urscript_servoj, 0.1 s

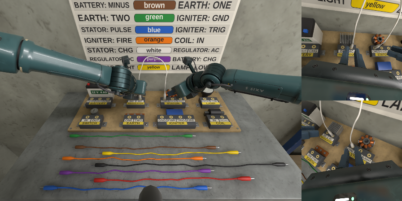R joints 88 40 -98 93 -108 37 20, 606 -92 100, 55 46 -70, 66 -75 2, 17. L joints 110 21 -125 98 -127 47 89, 599 60 112, 70 -13 -70, -19 -98 -1, 17. Torso joints 351. Base. Head 0 40. Camera 114 0 468, 76 0 -64, 0 -100 0
servoj([1.5293, 0.7027, -1.7018, 1.6279, -1.8821, 0.6483, 0.3542]) # right
rq_move(216) # right
servoj([1.9250, 0.3607, -2.1855, 1.7115, -2.2217, 0.8231, 1.5610]) # left
rq_move(216) # left
set_torso([0.351])
set_base([0.000, 0.000, 0.0000])
set_head([-0.0009, 0.7006])

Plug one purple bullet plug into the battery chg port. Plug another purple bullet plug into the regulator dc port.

servoj([1.6007, 0.7198, -1.6950, 1.6655, -1.7876, 0.7584, 0.2849]) # right
servoj([2.0692, 0.3900, -2.1682, 1.7482, -1.9659, 0.8488, 1.3303]) # left
set_torso([0.350])
set_base([0.000, 0.000, -0.0003])
